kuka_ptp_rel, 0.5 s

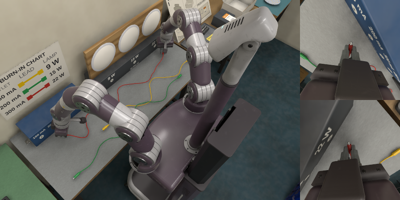R joints 31 35 18 90 -4 27 14, 457 -439 40, 13 -12 -99, -67 -74 0, 12. L joints 18 22 28 99 -12 22 35, 446 331 55, 13 13 -98, 67 -74 0, 12. Torso joints 640. Base. Camera -131 469 1118, 32 -45 -84, -76 -65 6

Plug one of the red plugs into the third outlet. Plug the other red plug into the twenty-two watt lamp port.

R: PTP_REL {A1 1.29, A2 1.72, A3 -1.38, A4 -3.68, A5 10.49, A6 4.00, A7 -39.39}
R: GRIP(0.0)
L: PTP_REL {A1 -5.85, A2 -0.20, A3 -0.67, A4 1.93, A5 12.77, A6 -2.17, A7 -36.88}
L: GRIP(0.0)
